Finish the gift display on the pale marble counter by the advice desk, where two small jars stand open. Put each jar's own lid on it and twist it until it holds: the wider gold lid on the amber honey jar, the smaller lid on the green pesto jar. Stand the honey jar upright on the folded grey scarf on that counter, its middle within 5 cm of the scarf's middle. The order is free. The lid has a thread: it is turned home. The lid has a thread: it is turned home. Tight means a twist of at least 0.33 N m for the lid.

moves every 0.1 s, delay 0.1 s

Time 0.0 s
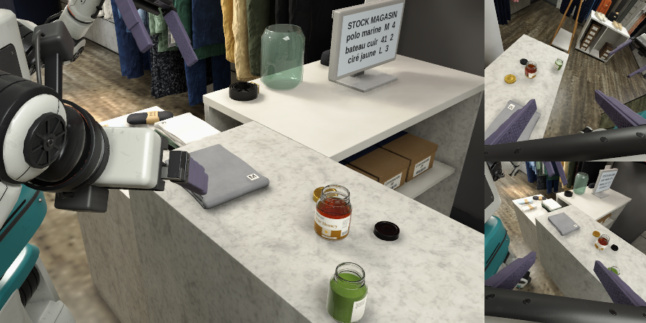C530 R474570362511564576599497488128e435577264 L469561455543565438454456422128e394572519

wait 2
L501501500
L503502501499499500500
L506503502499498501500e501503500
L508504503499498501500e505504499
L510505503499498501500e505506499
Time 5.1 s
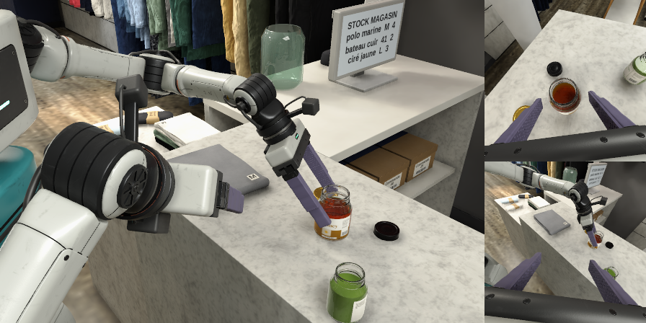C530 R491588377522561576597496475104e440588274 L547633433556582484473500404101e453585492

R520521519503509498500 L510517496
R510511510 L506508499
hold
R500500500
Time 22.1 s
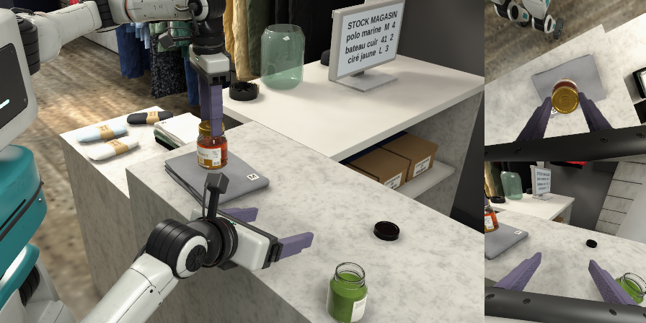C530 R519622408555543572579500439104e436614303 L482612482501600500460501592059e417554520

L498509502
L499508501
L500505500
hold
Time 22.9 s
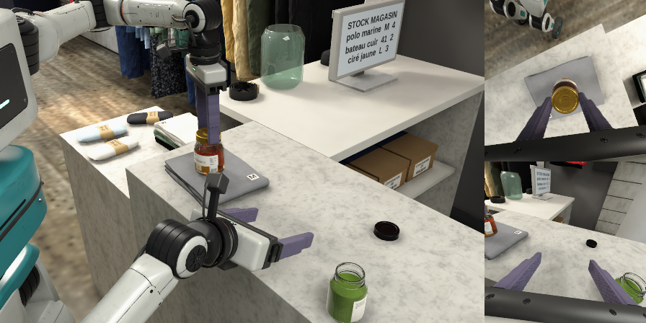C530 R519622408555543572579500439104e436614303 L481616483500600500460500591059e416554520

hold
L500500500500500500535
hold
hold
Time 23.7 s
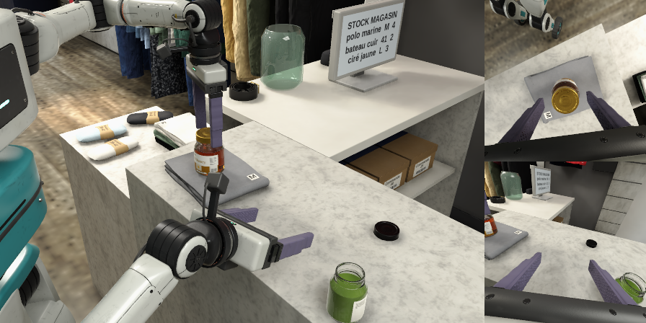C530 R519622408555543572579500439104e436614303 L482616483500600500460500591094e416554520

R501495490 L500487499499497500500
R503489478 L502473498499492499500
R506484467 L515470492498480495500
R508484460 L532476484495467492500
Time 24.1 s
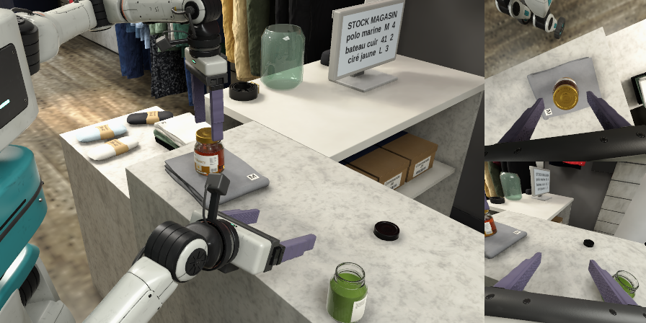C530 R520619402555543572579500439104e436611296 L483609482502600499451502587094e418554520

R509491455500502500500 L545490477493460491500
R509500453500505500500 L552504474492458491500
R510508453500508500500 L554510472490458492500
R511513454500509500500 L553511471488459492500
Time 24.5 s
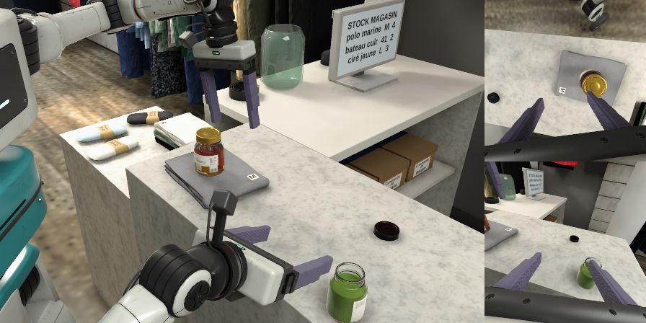C530 R524616382559542569576500435104e431607284 L503606472518598495411518542094e432556515

R508514462500508500500 L553511470486459492500e527506486
R506513471500506500500 L552510469484459492500
R504508483 L551510468483460492500
R502503494500501500500 L550511467481461493500
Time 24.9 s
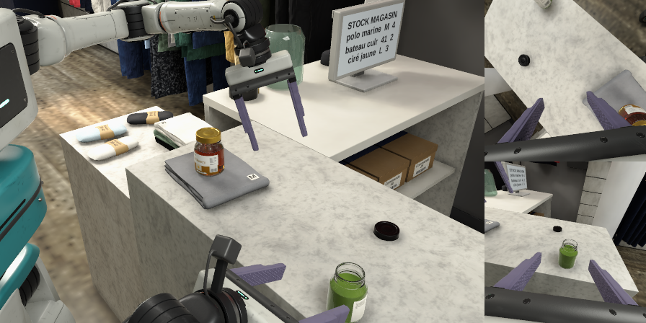C530 R528622366566543562569500427104e425607278 L526610459533594489407530477094e445560508

L550510466479462494500
L549511466478462494500
L548515467477463495500
L546520468476465495500
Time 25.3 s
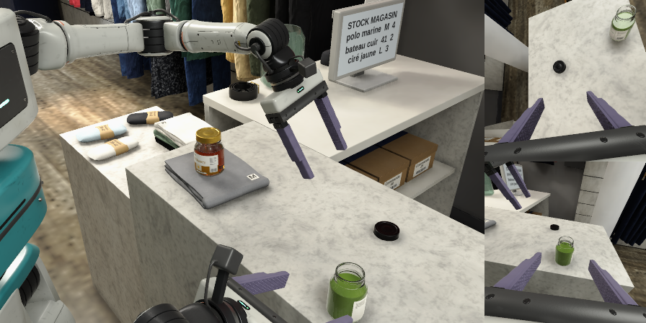C530 R528622366566542562569500427104e425607278 L548615444549586485440520422094e456567497

L537523475481474496500
L525523483488485497500
L513516492494493498500
L505506498
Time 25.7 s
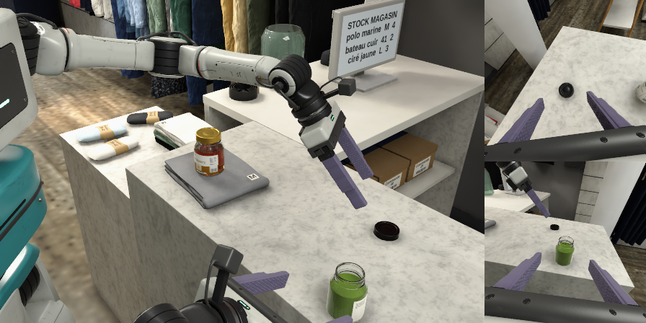C530 R528622366566542562569500427104e425607279 L563624435558580482470500405094e461574488

L501501501
hold
hold
hold
R508509508500500500484 L508511498500500500478
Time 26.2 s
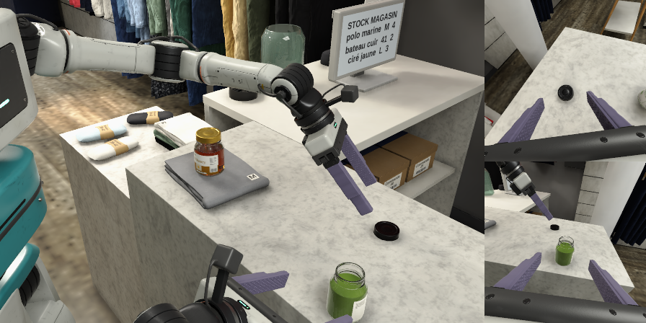C530 R528622366566542562569500427104e425607278 L563625435558579482471500404094e461574488

R518518517 L516523495
R527523524 L519528493
R530524528 L518526494
R530522528 L514521495
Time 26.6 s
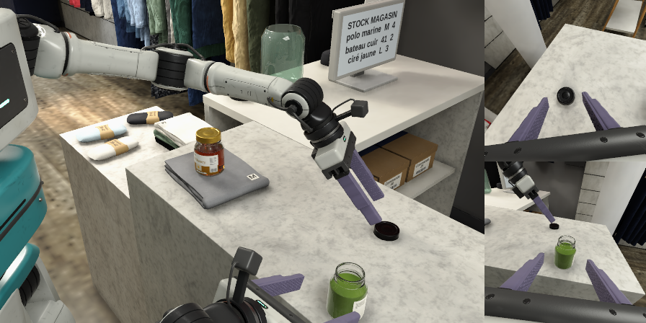C530 R537630374566542562569500427088e433610290 L570634433558579482471500404072e465578480

R528519526 L511516496
R523515520 L509511497500499499500
R516510514 L507508498
R508505507 L504504499
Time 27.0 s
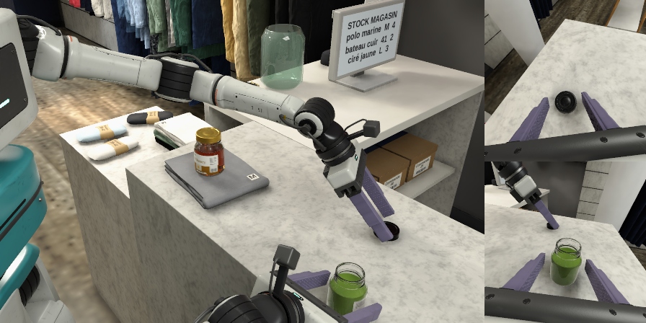C530 R548638385566542562569500427088e441609302 L575641431559579482471500404072e467580474

R503502502
hold
hold
R500500500500500500460 L500500500500500500460
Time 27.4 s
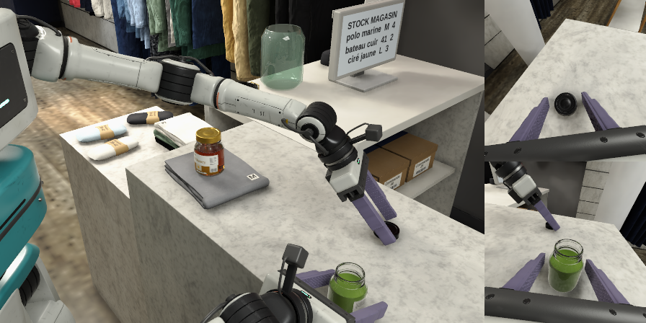C530 R549639386566542562569500427088e442609303 L575642431559579482472500404072e468580473

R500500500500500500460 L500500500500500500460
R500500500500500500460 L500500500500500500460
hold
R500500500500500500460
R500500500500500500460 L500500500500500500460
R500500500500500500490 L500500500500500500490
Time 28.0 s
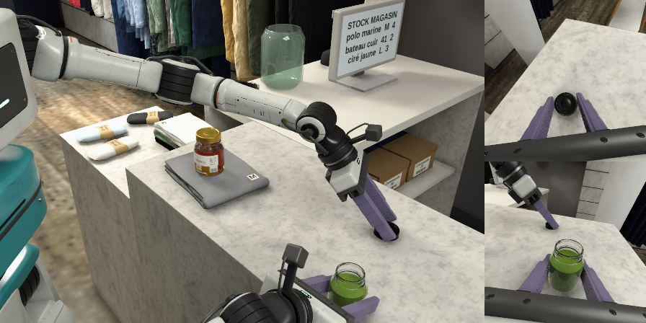C530 R549639386566542562569500427058e442609303 L575642431559579482472500404050e468580473

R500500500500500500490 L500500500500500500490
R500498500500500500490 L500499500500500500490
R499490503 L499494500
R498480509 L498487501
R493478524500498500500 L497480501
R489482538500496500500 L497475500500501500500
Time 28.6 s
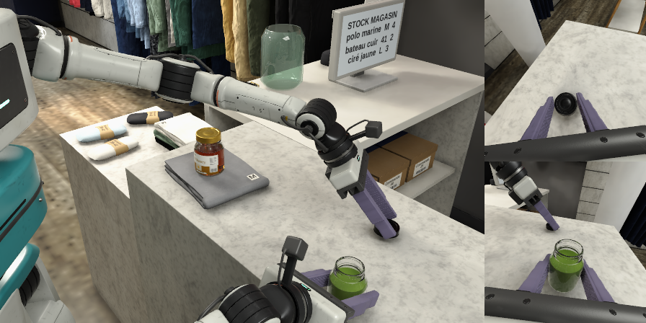C530 R548634389565543562569500428058e443608305 L575638431559579483472500404050e467578476

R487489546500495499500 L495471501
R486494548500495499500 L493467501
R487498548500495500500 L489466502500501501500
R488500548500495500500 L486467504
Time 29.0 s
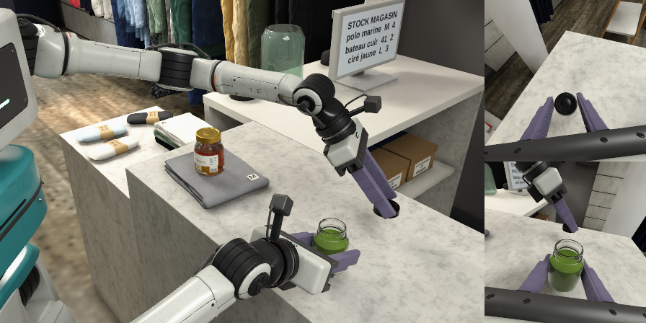C530 R542630409561542567574500433058e445609316 L572624431559579482471500404050e466573481

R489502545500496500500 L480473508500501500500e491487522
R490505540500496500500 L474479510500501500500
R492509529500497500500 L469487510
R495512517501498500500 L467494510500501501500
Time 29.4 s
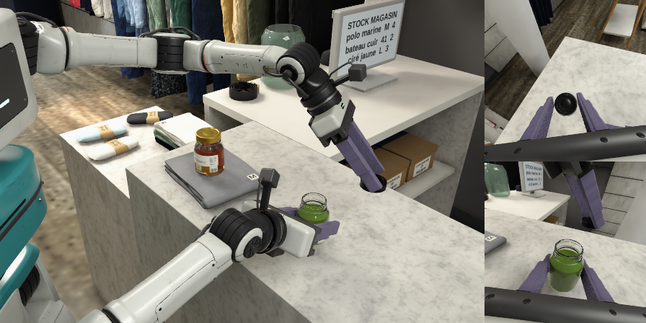C530 R537632428556543571578500438058e446608328 L562613435559579481469500405051e460569491

R497513508 L465499508500502501500
R499510504500499500500 L464501505
R499508502 L463502502
R500507500 L463504499
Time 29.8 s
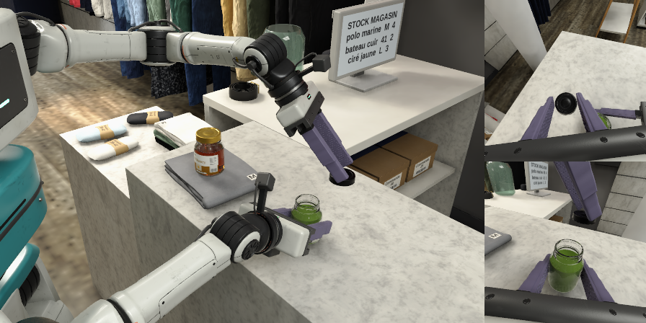C530 R536637432555542572579500439058e446608330 L547612438558579481468500405049e451568502

L464505497500501500500
L465506497
L471505497500501501500
L479503497
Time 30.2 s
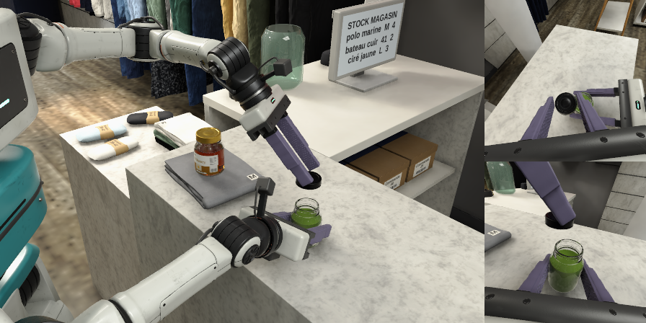C530 R536639432555543572579500439058e446608330 L531614436558579480467501406049e443568508

L489502498
hold
L500500499
hold
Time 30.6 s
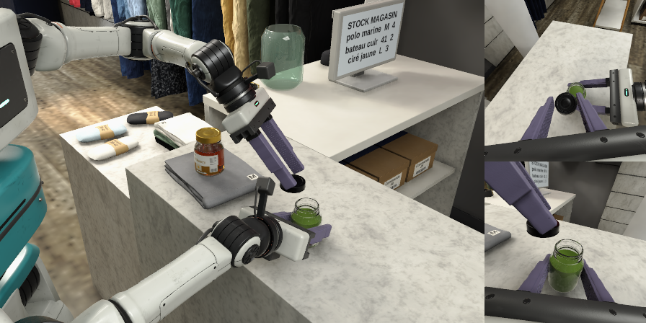C530 R536639432555543572579500439058e446608330 L527615436558579480467500406049e442568508

hold
hold
R500500500 L506501491500501500500
L512501481
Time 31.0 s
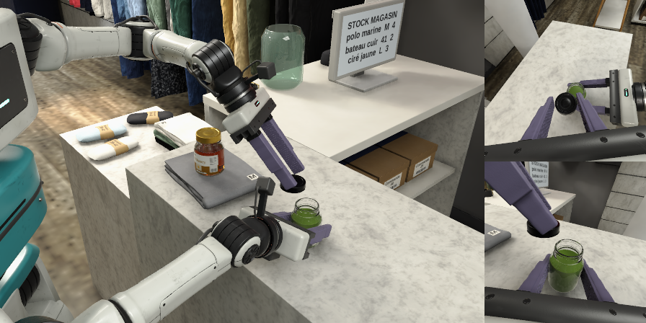C530 R536639432555543572579500439058e446608330 L528615434557579479466500406049e443569507

L513502479
L511503482e516504486
L508504487e511502490
L505505492e506502494
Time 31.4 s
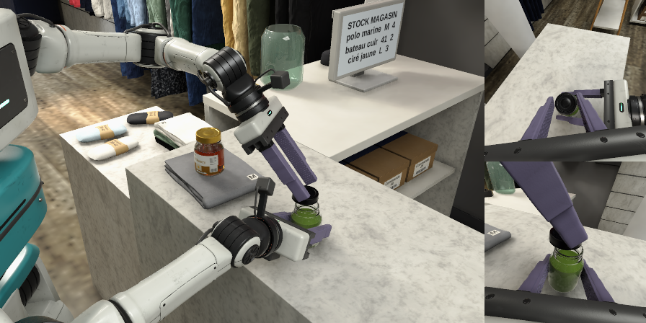C530 R536639432555542572579500439058e446608330 L533616426557579479466500406049e451571501

L502507496
L501508499
L500508500
L499508500
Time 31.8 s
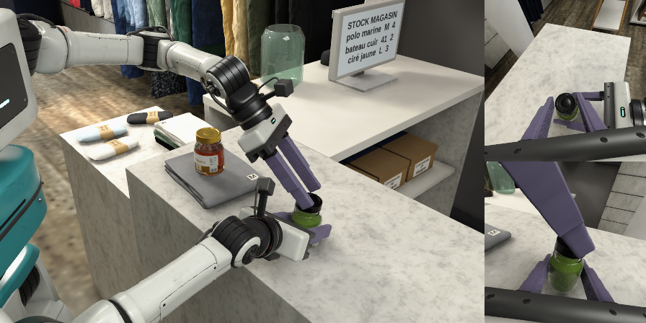C530 R536639432555542572579500439058e446608330 L534619425558579479466500406049e451572500

L499509500
L499512500
hold
L499511501
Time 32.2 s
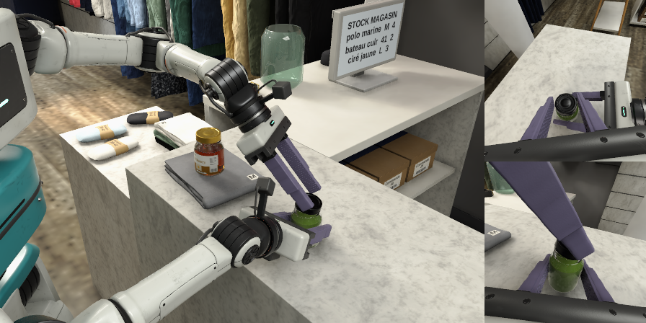C530 R536639432555542572579500439058e446608330 L534620425559578479466500406049e451572500

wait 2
L498505501
L498501501
L497500501
hold
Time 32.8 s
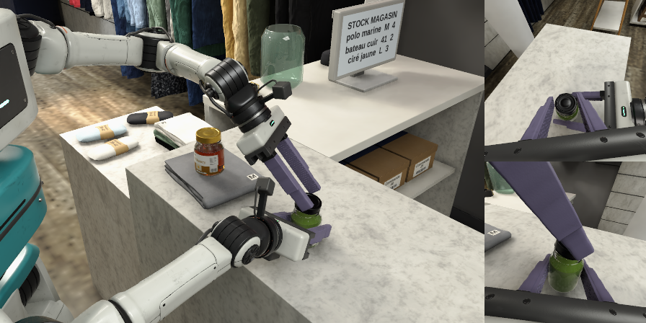C530 R536639432555542572579500439058e446608330 L534620425558579479466500406049e451572500

L499500501
L499502501
L499503501
L499504500
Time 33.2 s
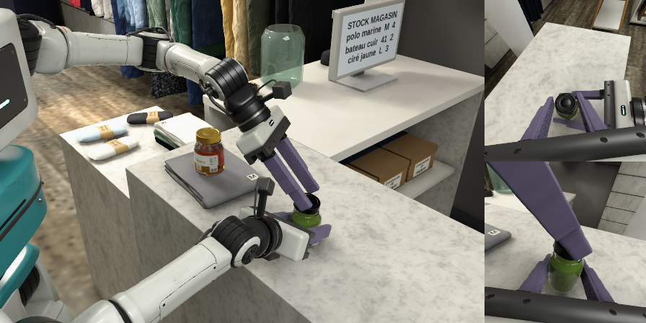C530 R536639432555542572579500439058e446608330 L533620425558579479466500406049e451572500

hold
L500502500500500500500
hold
hold
L500500500
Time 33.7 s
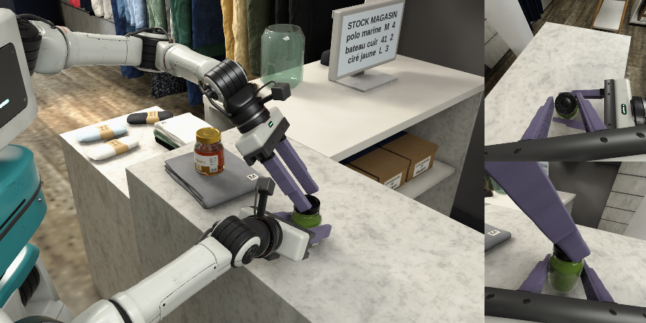C530 R536639432555543572579500439058e446608330 L533620425558579479466500406049e450572501

hold
hold
hold
L500500500500500500521
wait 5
L500500500498496503500
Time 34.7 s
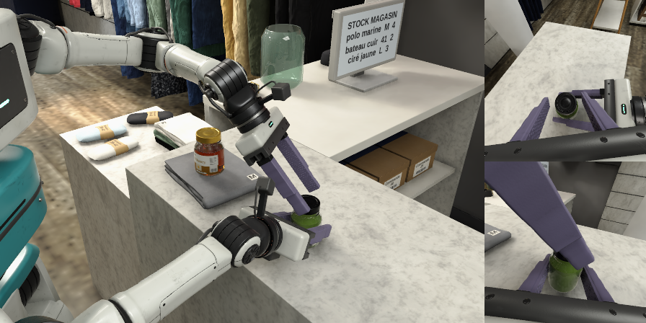C530 R536639432555543572579500439058e446608330 L533620425558579479466500406070e450572501

L500501500493486509500
L500501500488475515500
L500501500486466520500
L500501500485460522500
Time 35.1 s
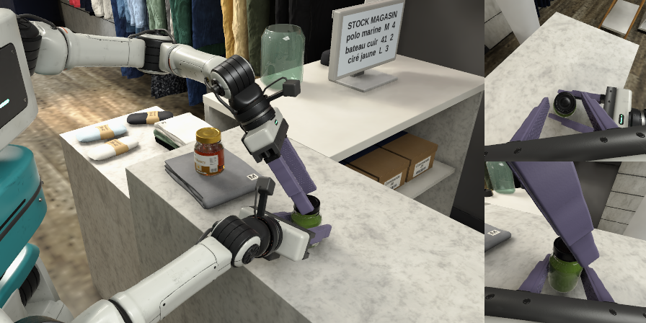C530 R536639432555543572579500439058e446608330 L533621426549585482494483402070e456574495

L500501500487457522500
L499503500489455521500
L498504500492454520500
L499504501495453519500
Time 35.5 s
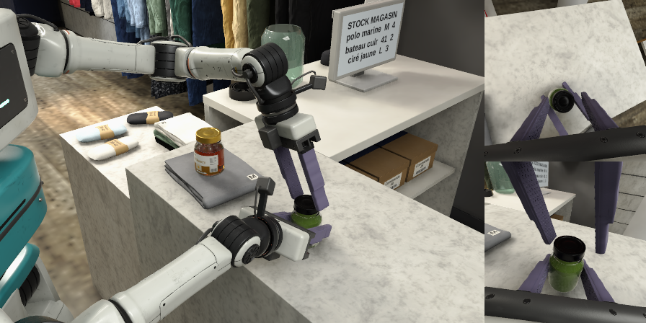C530 R536639432555543572579500439058e446608330 L533622426527596490562474426070e464574483

L498505501498453518500
L498504501500456516500
L498503501502464512500
L499502500502476507500
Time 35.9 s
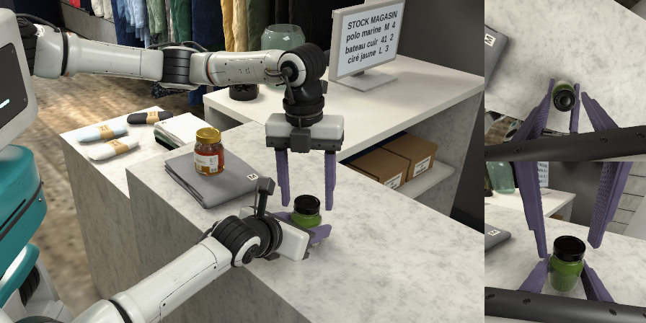C530 R536639432555543572579500439058e446608330 L532624426505600498599495485070e471573471

L500501500501489503500
hold
hold
L500500500500500500460
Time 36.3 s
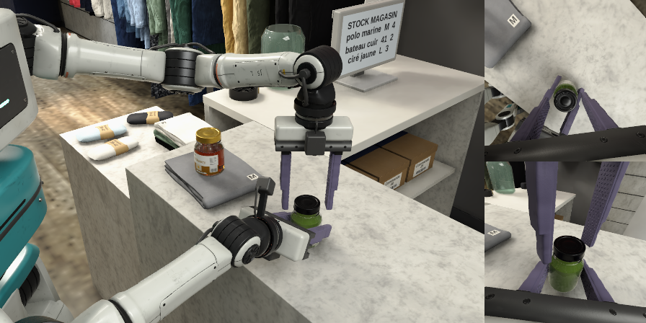C530 R536639432555543572579500439058e446608330 L532624426500600500600500500070e472573469

L500500500500500500460
L500500500500500500460
hold
L500500500500500500460
L499500500500500500490
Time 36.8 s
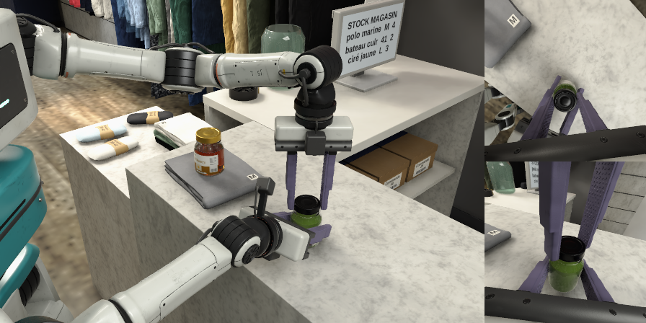C530 R536639432555543572579500439058e446608330 L532624426500600500600500500050e472573469

L500500500500501500490
L500500500500512500490
L500500500500526500500
L500500500500539500500
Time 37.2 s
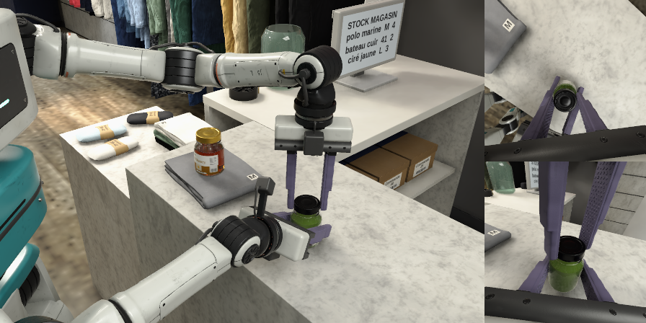C530 R536639432555543572579500439058e446608330 L532624426500600500598500481049e472572469

L500500500500547500500
L500500500500551500500
L500501500500553500500
L500501500500553500500
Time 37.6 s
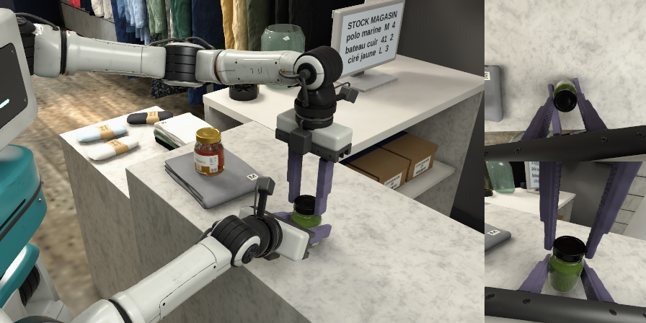C530 R536639432555543572579500439058e446608330 L532624426500600500558500418049e472570470

L500501500499552500500
L500501500499552500500
L500501500499553500500
L500500500499553500500
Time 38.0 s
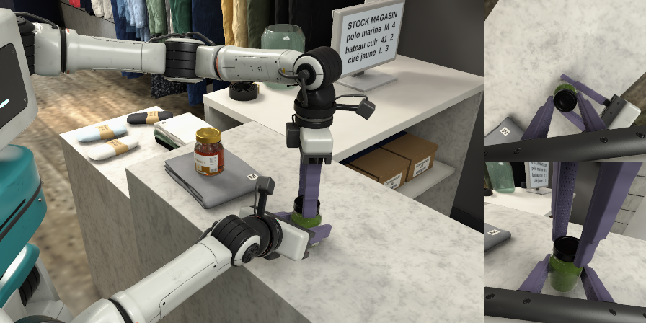C530 R536639432555543572579500439058e446608330 L532624426500600501481501402049e472567471

L499500500499552500500
L499500500499552500500
L499500500500553501500
L500501500500553501500
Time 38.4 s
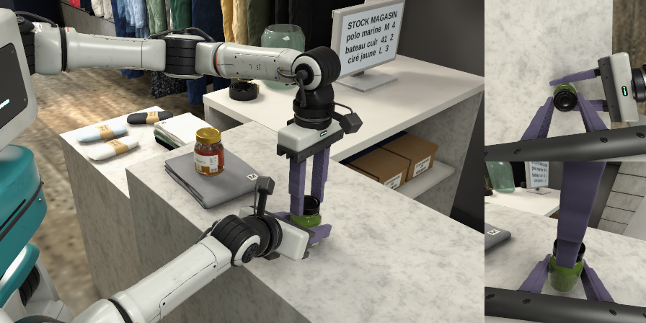C530 R536639432555543572579500439058e446608330 L532625426501600500416501445049e472566472

L500500500500552501500
L499500500500552501500
L499500500500553501500
L499500500500553501500
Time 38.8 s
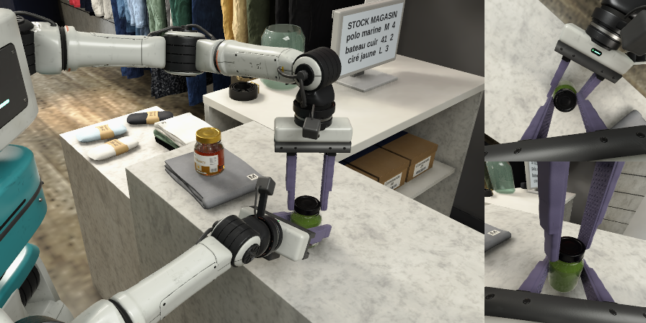C530 R536639432555543572579500439058e446608330 L532625426501600500403501522049e472564472

L499500500500552501500
L499500500500552501500
L499500500501553501500
L499500500501553501500
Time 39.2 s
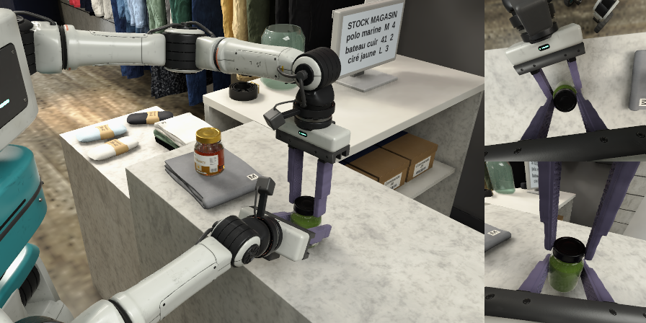C530 R536639432555543572579500439058e446608330 L532625426501600500448501586049e472563473

L499500500500552501500
L499500501500544501500
L500500501501535500500
L500500501501522500500
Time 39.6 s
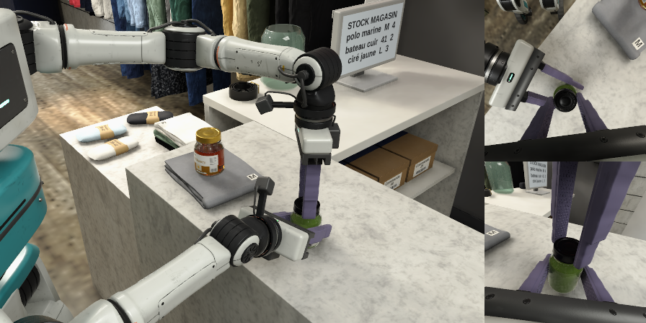C530 R537639432556543571578500438058e445609331 L532625426500600499511501599050e473562473

hold
hold
L501500501500501500540
L500500501500501500540
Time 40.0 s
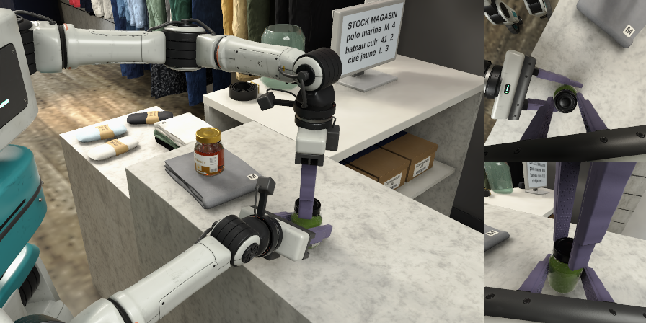C530 R537639432556543571578500438057e446609331 L531625426500600499518501598050e473562472

L500500501501501499540
L501500501501501499540
L501500501500501500540
L500500500500501500532
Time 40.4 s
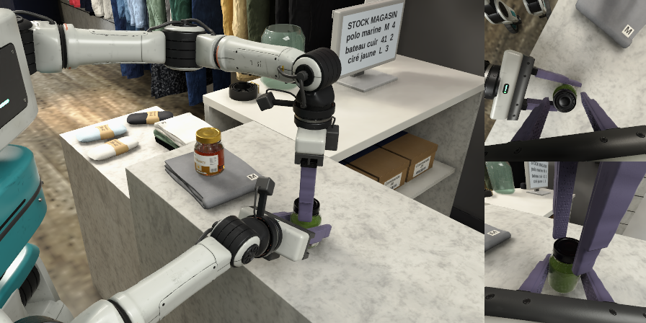C530 R536639432555543572579500439057e446608330 L532625426500600500518500598089e473562473

L500500500500501500500
L500500500
hold
hold
